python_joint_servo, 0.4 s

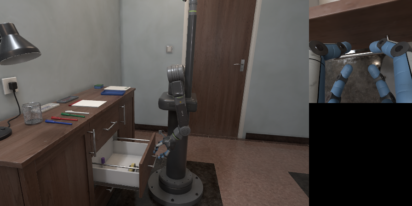R joints -89 79 11 112 -101 53 -18, 112 302 491, 65 5 -75, -61 -56 -56, 48, tips 0 -32 146, 32 0 147, 0 32 146, -32 0 146. Camera -62 1479 1164, 17 -95 -26, -98 -18 2
arm.servo_j([-1.560, 1.383, 0.194, 1.959, -1.758, 0.928, -0.310])
arm.gripper.move(0.048)
arm.move_thumb(0.000, -0.032, 0.146)
arm.move_index(0.032, 0.000, 0.147)
arm.move_middle(0.000, 0.032, 0.146)
arm.move_ring(-0.032, 0.000, 0.146)

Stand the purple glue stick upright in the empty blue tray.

arm.servo_j([-1.559, 1.173, 0.211, 2.121, -1.677, 0.966, -0.017])
arm.move_index(0.031, 0.001, 0.146)
